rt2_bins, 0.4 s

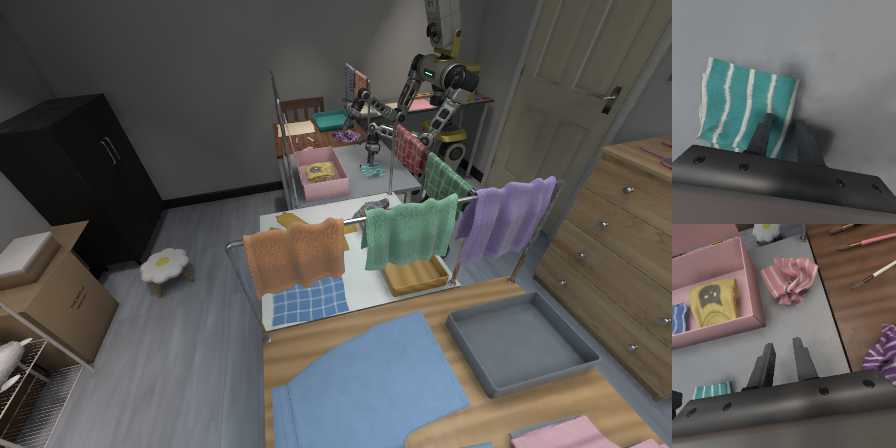R 522 -173 960, 57 0 -82, -1 -100 -1, 26. L 422 19 796, 14 13 -98, -1 -99 -13, 31. Base. Camera 883 1452 1583, -12 -76 -64, -98 21 -6

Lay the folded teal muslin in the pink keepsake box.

0 128 128 128 128 128 128 196 128 130 127 127 128 128 196 128 128 128
